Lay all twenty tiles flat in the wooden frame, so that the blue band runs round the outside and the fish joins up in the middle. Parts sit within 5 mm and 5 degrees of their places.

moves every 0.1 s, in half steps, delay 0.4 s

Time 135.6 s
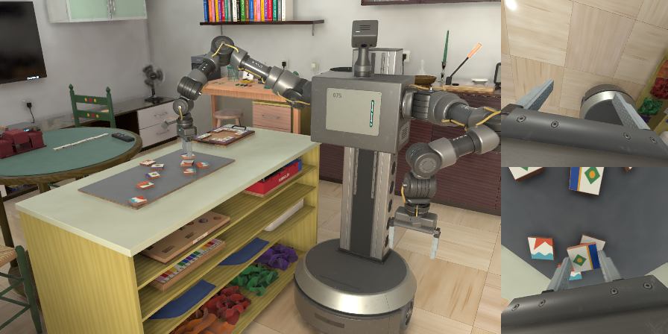C521 R428647690500600499454501589049e468542723 L617677533500600500417500556110e673585536

R514496618503482500500
R513496615501480498500
R513498615500480500500
R515498616502480501500
R516500615502482501500
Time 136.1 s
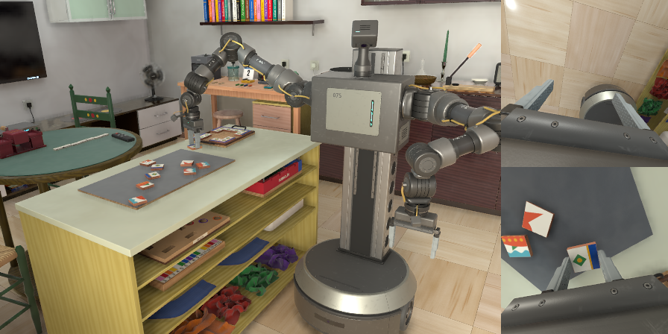C521 R432647720500600500441500581049e478540743 L617677533500600500417500556110e673585536

R515500616500482500500
R515500616501482498500
R515500616503484500500
R515502616502484501500
R515504614500486500500
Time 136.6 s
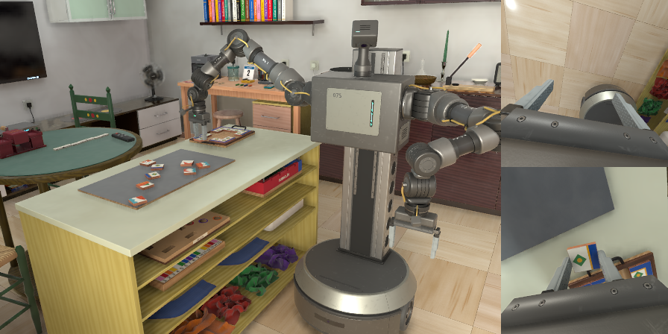C521 R436646751500600500427500569049e487537753 L617677533500600500417500556110e673585536

R515504614500488500500
R514506611500490500500
R514508605502492501500
R512510591502494501500
R510512571502496501500
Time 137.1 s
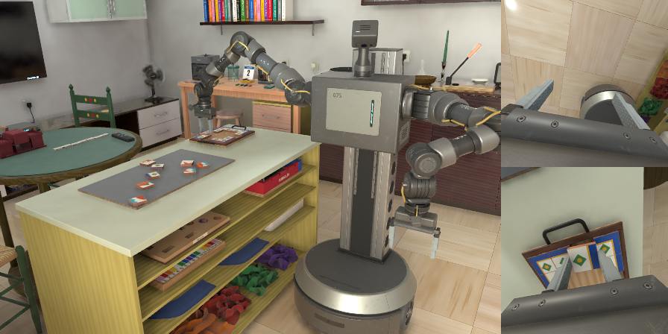C521 R440647781500600500418500558049e491539759 L617677533500600500417500556110e673585536

R506516548500496500500
R503516528
R501510511
R500504503
hold
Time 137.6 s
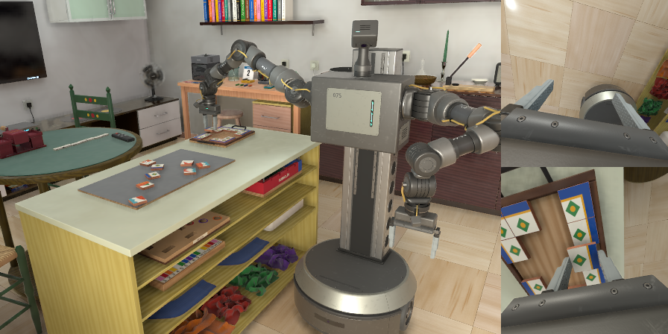C521 R443650804500600500415500553049e491547766 L617677533500600500417500556110e673585536

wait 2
R500502500
R500504500
R500510500
R500514500
R499514502
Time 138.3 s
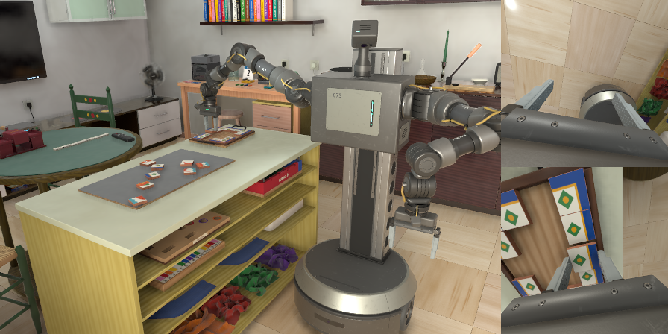C521 R443652807500600500415500552049e491551767 L617677533500600500417500556110e673585536

R499510502
R497506500
R498504499
R500502500
hold
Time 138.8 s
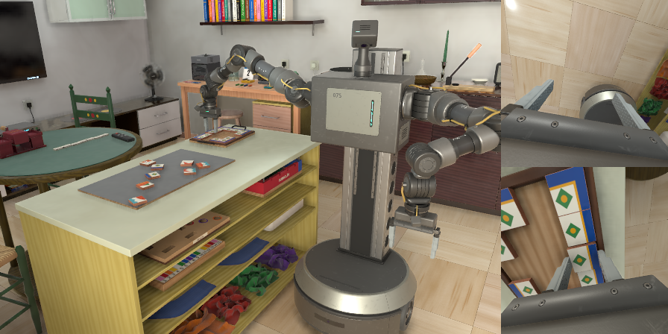C521 R443655807500600500415500552049e490553768 L617677533500600500417500556110e673585536

R500500500
hold
hold
R500500500500500500512
hold
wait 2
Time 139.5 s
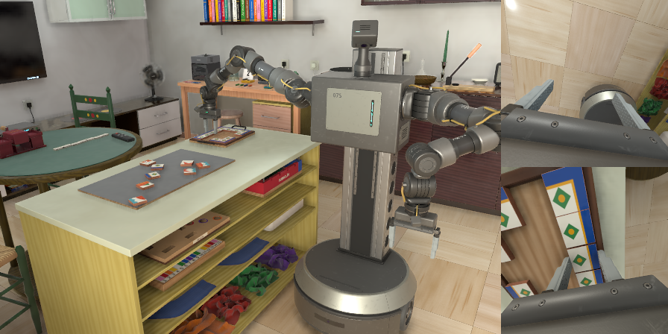C521 R442656807500600500415500552049e490554768 L617677533500600500417500556110e673585536

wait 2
R500488500
R500476500
R500462500
R501456498
R500462500
R502476501
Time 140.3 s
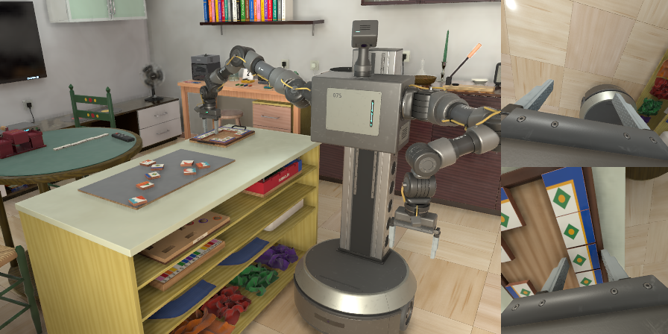C521 R442655807500600500415500552061e490553768 L617677533500600500417500556110e673585536

R502488501
R500496500
hold
hold
B504500500
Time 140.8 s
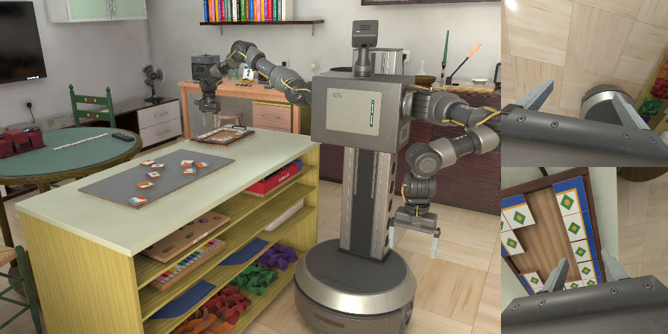C521 R442646807500600500415500552061e491548766 L617677533500600500417500556110e673585536

B514500500
B528500500
B542500499
B552500498
B558500498
B558500498
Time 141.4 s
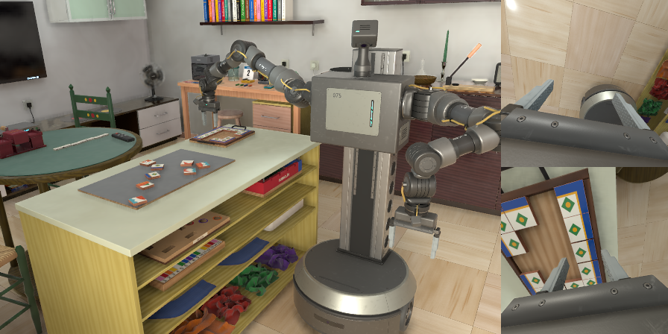C521 R441646805500600499415500552061e490547764 L617677531500600500417500556110e672585534

B555500498
B546500499
B535500499
B521500500
hold
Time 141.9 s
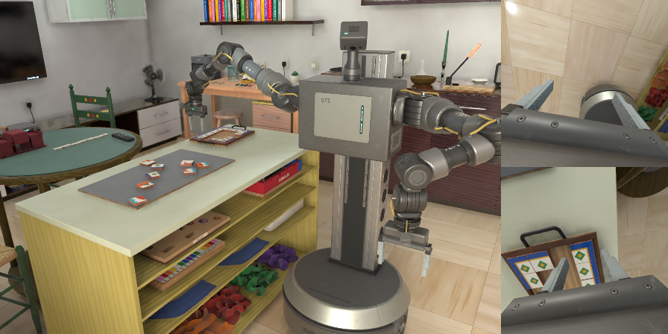C521 R426646782500600500415500552061e475547741 L601677508500600500417500556110e656584511

hold
hold
hold
hold
hold
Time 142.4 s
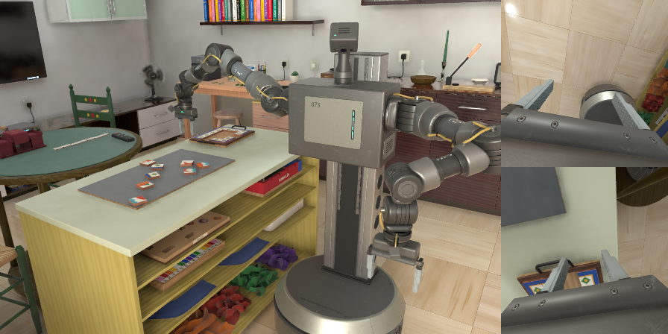C521 R417646769500600500415500552061e466547728 L591678494500600500417500556110e646585498

hold
hold
hold
R498500486
R496500469
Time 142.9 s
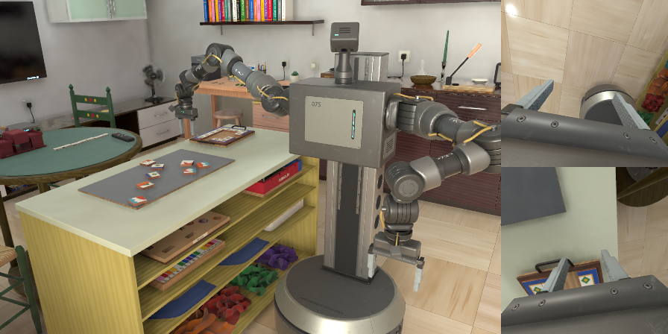C521 R417646769500600500415500552061e466547728 L592677495500600500417500556110e647585498

R495498448500502500500
R492498430
R490498410500504500500
R488500396
R487500388500504500500
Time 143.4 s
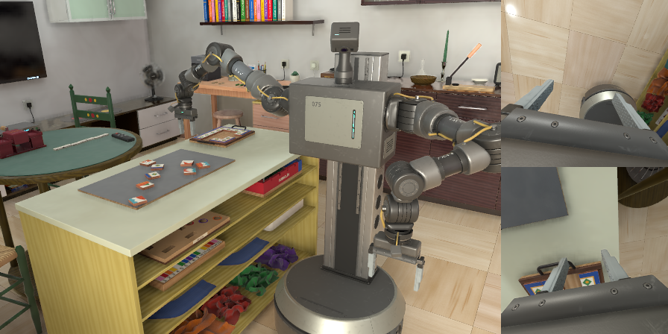C521 R417646766500600500415500552061e466546728 L592677495500600500417500556110e647584498

R487500385500506500500
R487500385498506499500
R487500385498506499500
R487500388500508500500
R487500388500510500500
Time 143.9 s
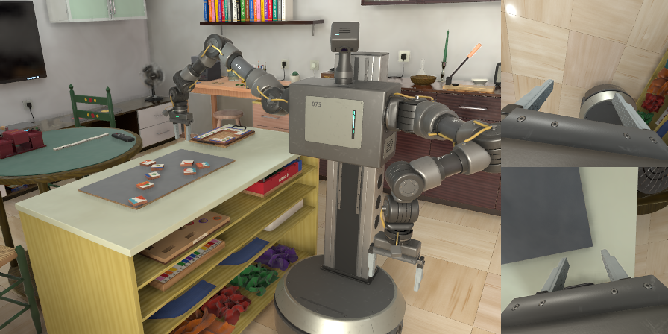C521 R414646743500600500416500555061e465538721 L592677495500600500417500556110e647584498

R487500385500510500500
R487502385497510500500e476508476
R487502385497510500500e473512473
R487500388500510500500
R487500388500510500500
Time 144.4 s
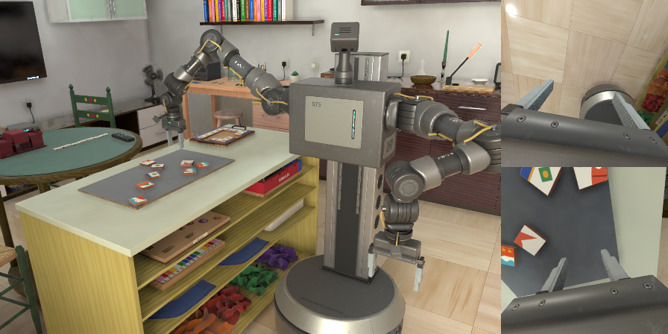C521 R410646713500600500420500560061e461534712 L592677495500600500417500556110e647584498

R487500385500510500500
R487502385500510500500
R487502385500510500500
R487502385497510500500
R485500384497510500500
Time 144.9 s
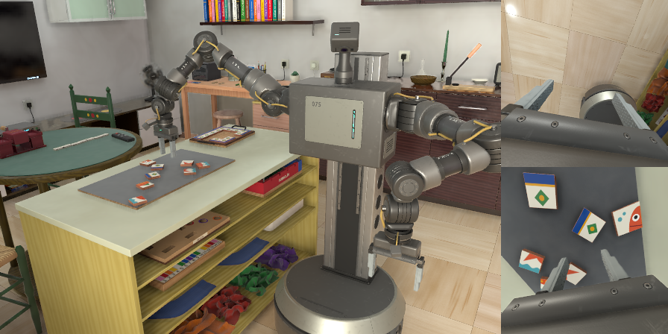C521 R407646683500600500426500568061e453536703 L592677495500600500417500556110e647584498

R485500384500510500500
R484502385500508500500
R487502385499506502500
R485502386497506500500
R488504386497506500500
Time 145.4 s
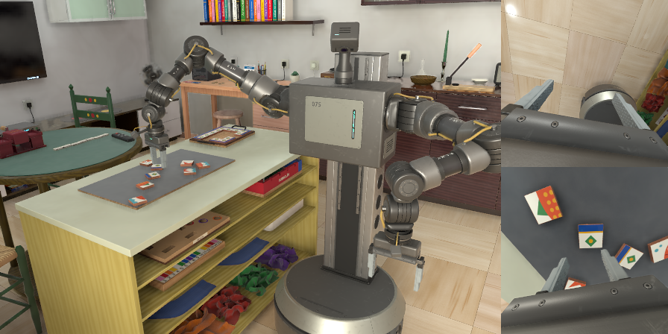C521 R404647653500600500433500574061e444540686 L592677495500600500417500556110e647584498

R488506386500506500500
R486508389500504500500
R486508395499504502500
R488510412499504502500
R492514430
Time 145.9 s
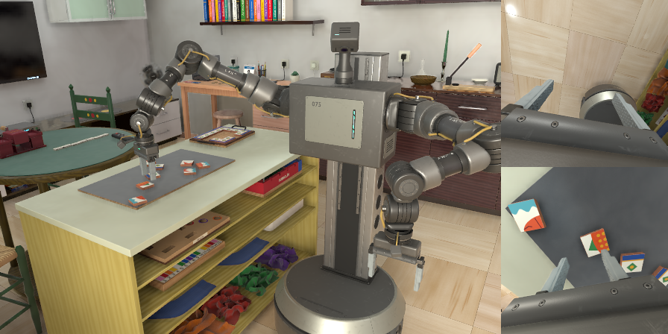C521 R400648623500600500438500578061e440543660 L592677495500600500417500556110e647584498

R495518455
R497518475
R499512492
hold
hold
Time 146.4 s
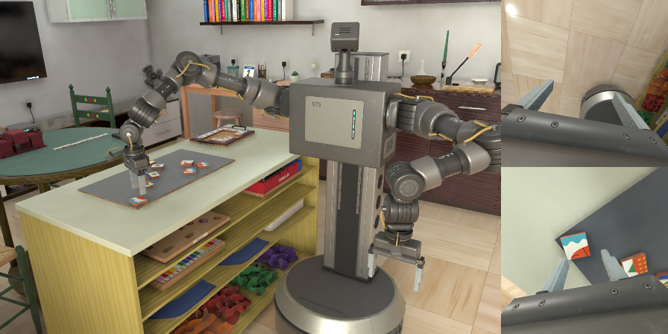C521 R397650598500600501441499581061e441550637 L592677495500600500417500556110e647584498

hold
hold
R497506500500502500500
R496512499
R496514499
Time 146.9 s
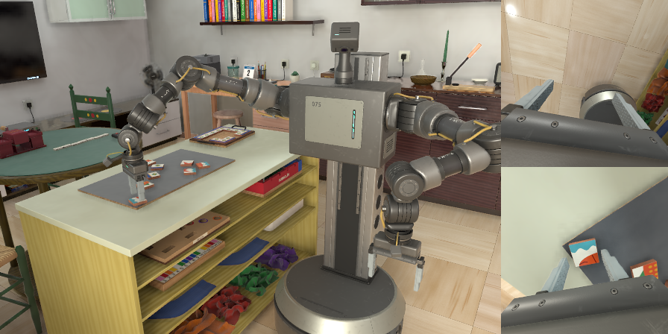C521 R397653594500600500441500581061e441553634 L592677495500600500417500556110e647584498

R498512499
R500508500
R500506500
hold
hold
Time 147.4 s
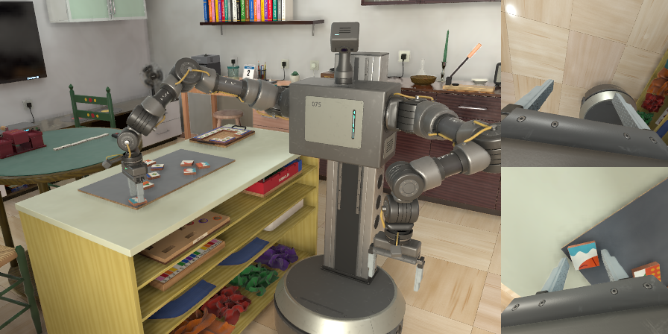C521 R396655594500600500442500581061e440555634 L592677495500600500417500556110e647585498

R502498501500500500460
R502498501500500500460
R500500500500500500460
hold
R500500500
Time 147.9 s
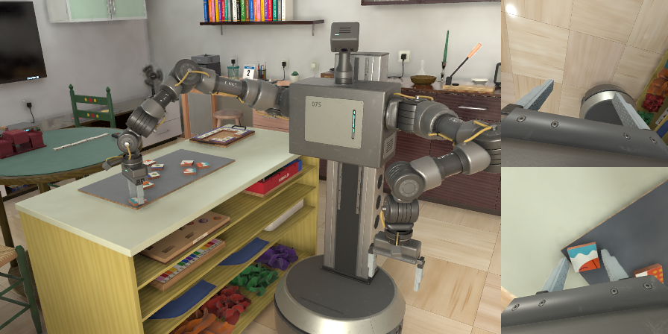C521 R396656594500600500441500581061e440556633 L592677495500600500417500556110e647584498

hold
hold
R500500500500500500460
R500500500498500499490
R500500500500500500490
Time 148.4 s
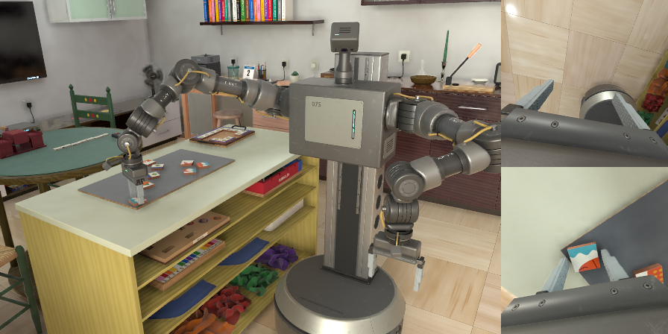C521 R396656594500600500441500581054e440555633 L592677495500600500417500556110e647584498

R500500500500500500490
hold
hold
hold
hold
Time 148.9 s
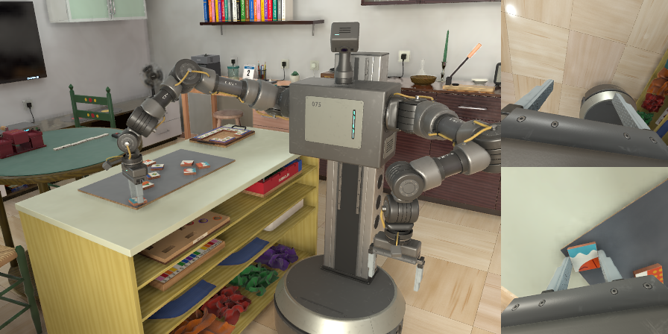C521 R396656594500600500441500581049e440555634 L592677495500600500417500556110e647584498

R502488507
R506476515
R514472537500506500500
R521474560500512500500
R530480585500522500500
R534482599500532500500
R538486607501544498500
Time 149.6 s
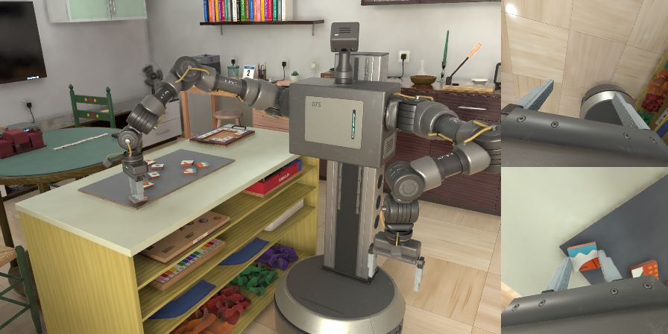C521 R397653596500600500442500581049e440553635 L592677495500600500417500556110e647585498

R538488609501554498500
R540490611501562498500
R540492611501568498500
R540494611501572498500
R538494609503572500500
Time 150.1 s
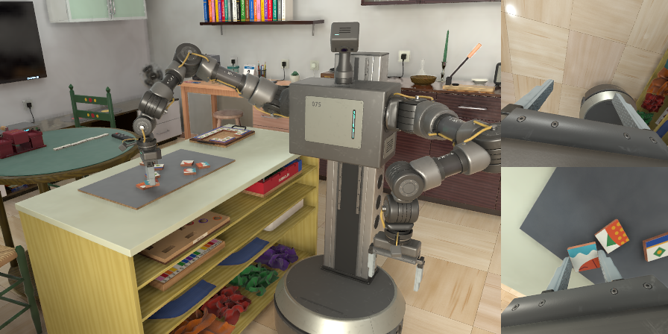C521 R405649620500600500467500594049e439545659 L592677495500600500417500556110e647585498

R538496609502570501500
R538496607502568501500e540516608
R540496608501570498500e551498594
R538496609501570498500e559482580
R539496612501572498500
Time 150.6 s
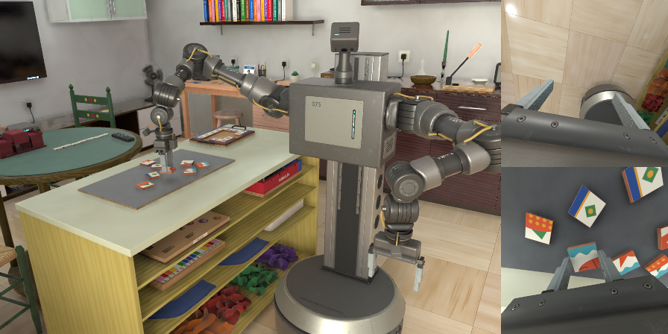C521 R415647648500600500527500596049e443547692 L592677495500600500417500556110e647585498

R539496612503572500500
R539496612501572498500
R538496609501570498500
R540496611501570498500
R540498611502570501500
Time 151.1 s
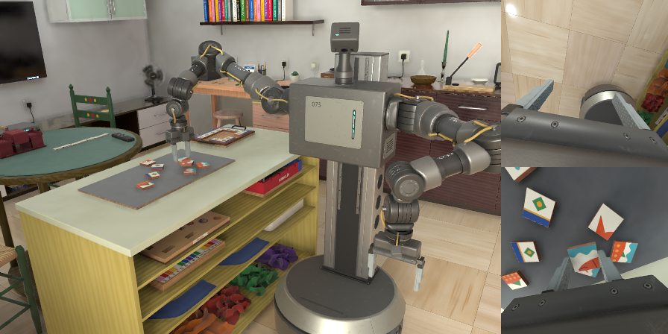C521 R425646676500600499579500562049e456547717 L592677495500600500417500556110e647585498

R540498611502570501500
R538498609500570500500
R538498609501570498500
R540500608501570498500
R538500609501570498500
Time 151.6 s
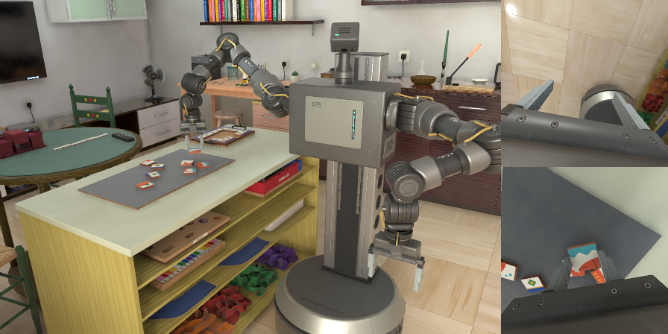C521 R435646705500600500600500502049e476540731 L592677495500600500417500556110e647585498

R537500608500568500500e554496519
R540500608502570501500
R540500608503570500500
R538500609501570498500
R537500608500568500500
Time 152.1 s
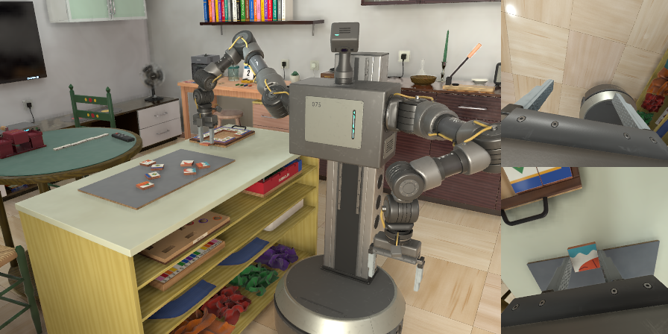C521 R445646733500600499582499442049e494538740 L592677495500600500417500556110e647585498

R540502608502568501500
R541502609503570500500
R540504608501570498500
R538504609500570500500
R535506604502562501500
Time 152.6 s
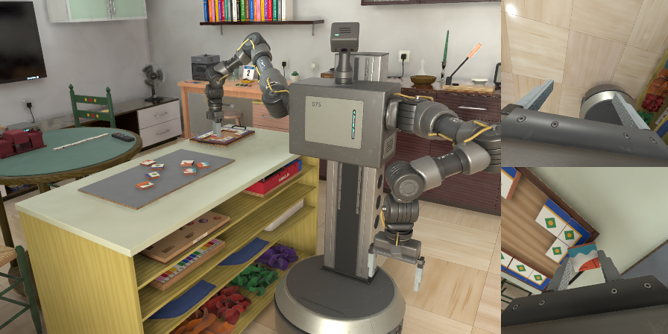C521 R456646762500600499531499405049e505541746 L592677495500600500417500556110e647585498

R536508600503556500500
R531510586501546498500
R524510570501536498500
R516512548501524498500
R510514529502514501500
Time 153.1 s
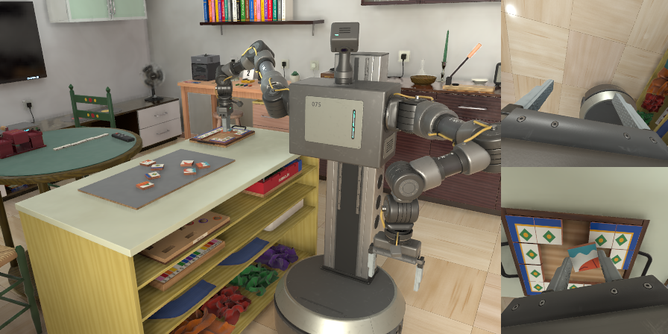C521 R466648790500600500471499404049e510550751 L592677495500600500417500556110e647585498

R506510512502508501500
hold
R500500500
hold
hold
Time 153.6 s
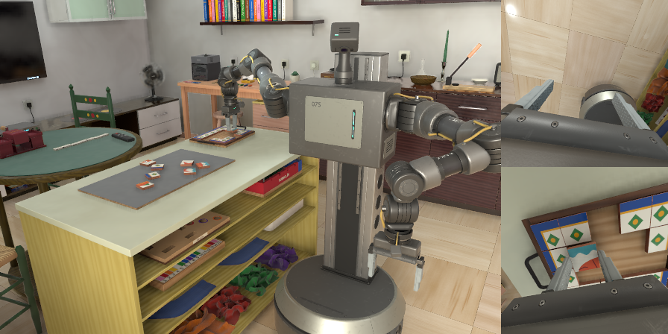C521 R471651804500600500448500415049e506559754 L592677495500600500417500556110e647585498

R499502502
R498502503
R496504502
R497504500
R500508500
R503510500
R503510500
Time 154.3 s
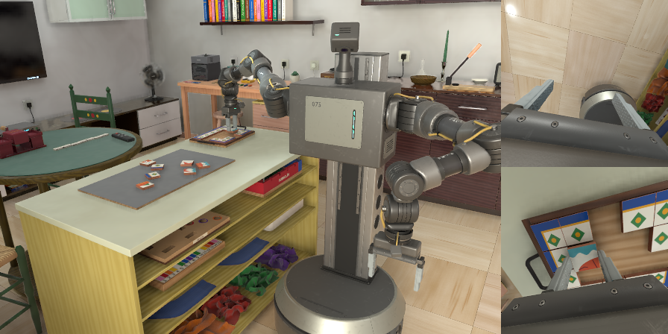C521 R471652804500600500447500415049e506560754 L592677495500600500417500556110e647585498

R504508501
R504506501
hold
R503502500
hold
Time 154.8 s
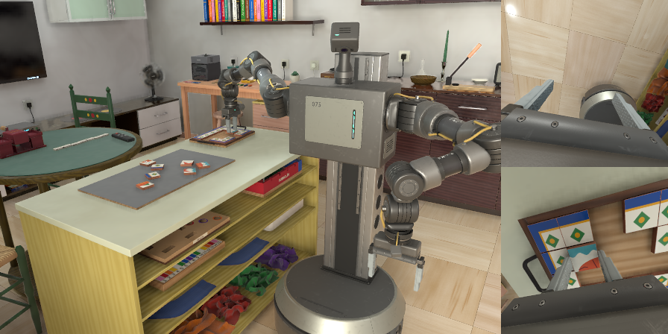C521 R471654804500600500447500415049e506562754 L592677495500600500417500556110e647585498

R500500500
hold
hold
R500500500500500500512
hold
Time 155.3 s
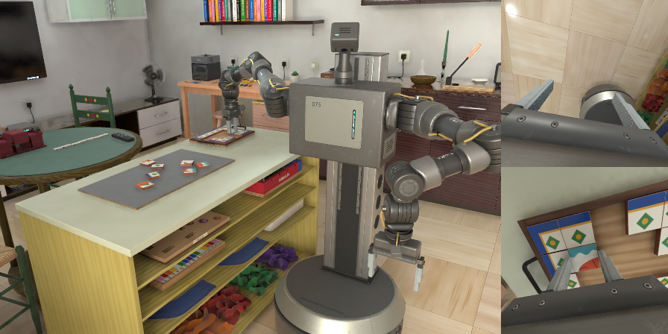C521 R471655804500600500447500415049e506563755 L592677495500600500417500556110e647585498

hold
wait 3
R498488496
R494476488
R482470468500498500500
R468472450
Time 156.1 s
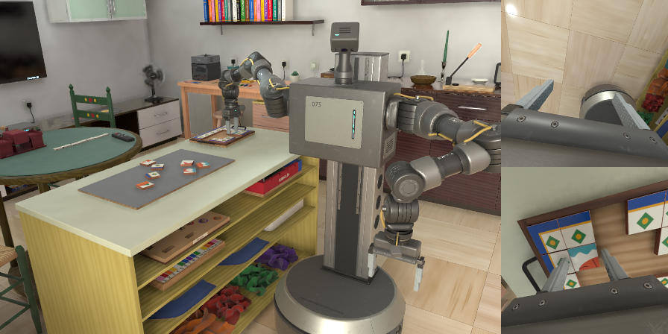C521 R471655805500600500447500415061e506563755 L592677495500600500417500556110e647585498

R455478428500496500500
R447484415500494500500
R444488407500492500500e493474489
R443488404497492500500e484476488
R440490402497490500500
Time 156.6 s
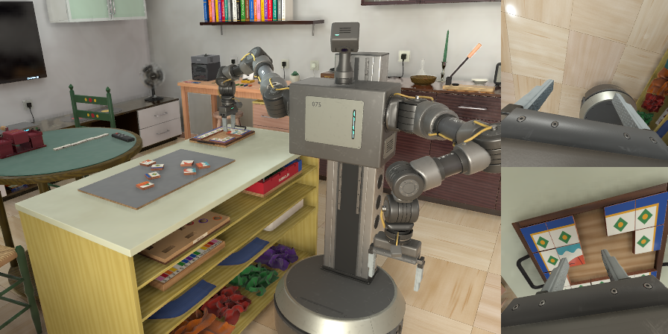C521 R466649797500600500448500414061e507557753 L592677495500600500417500556110e647585498

R440494404500488500500
R440496404500486500500
R440496402499484502500
R442496403497482500500
R442498403498480499500
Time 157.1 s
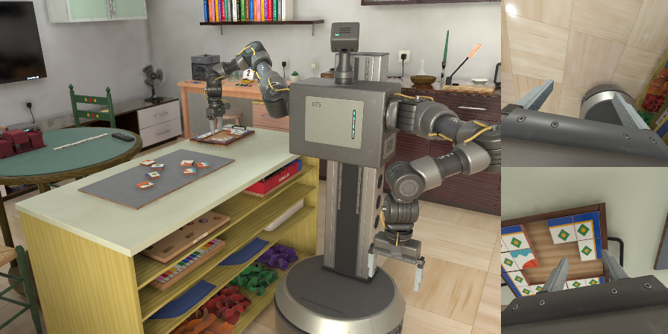C521 R451646772500600500455500411061e505551750 L592677495500600500417500556110e647585498

R440500404500480500500
R440500404500480500500
R440500404499480502500
R442502403499480502500
R442502403500482500500
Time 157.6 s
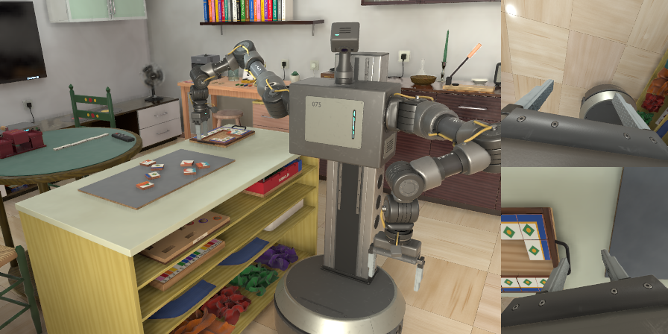C521 R436645746500600500470500405061e494549746 L592677495500600500417500556110e647585498

R440502404498482499500
R440504404498482499500
R442506406500482500500
R442506403499484502500e430524450
R440508404499488502500e430518440
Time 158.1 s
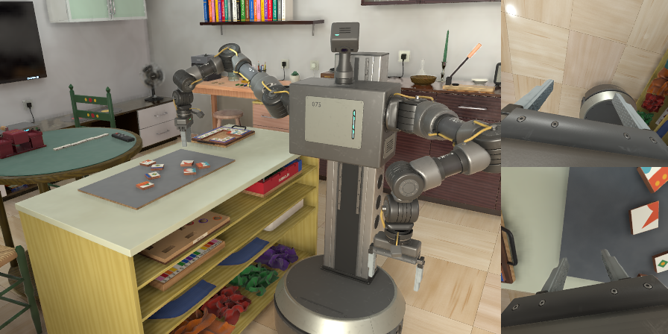C521 R420645721500600501487501401061e477551739 L592677495500600500417500556110e647585498

R442510408500490500500e434512432
R447514412500490500500e437524435
R454516426499492502500e451520443
R465518441499494502500e461512449
R477518461e476502463
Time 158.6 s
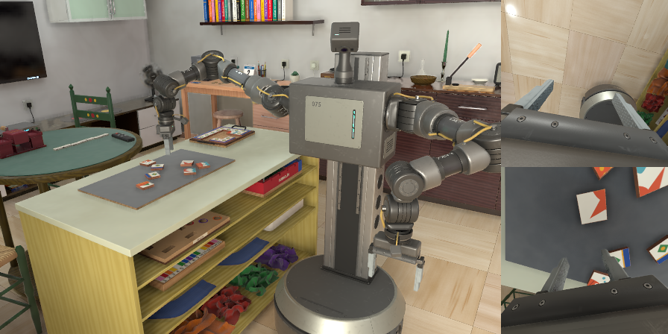C521 R405647696500600500501500400061e458557726 L592677495500600500417500556110e647584498

R488520480e486502479
hold
R498504499
hold
R500500500500498500500
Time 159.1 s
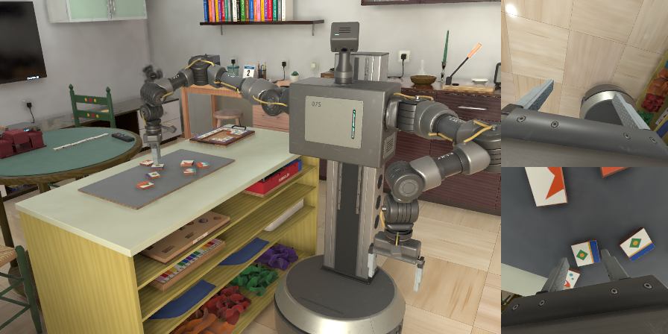C521 R396652681501600500506500400061e446561711 L592677495500600500417500556110e647584498

hold
hold
R502506501
R503512500
R501516498
R500516500
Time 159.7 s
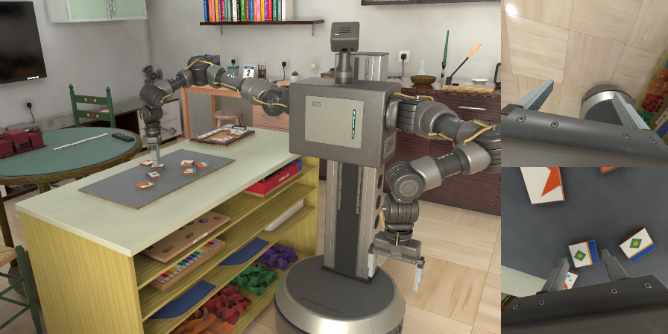C521 R395653680500600500507500400061e445561710 L592677495500600500417500556110e647584498

R499512502
R500506500
hold
hold
R500500500500500500460
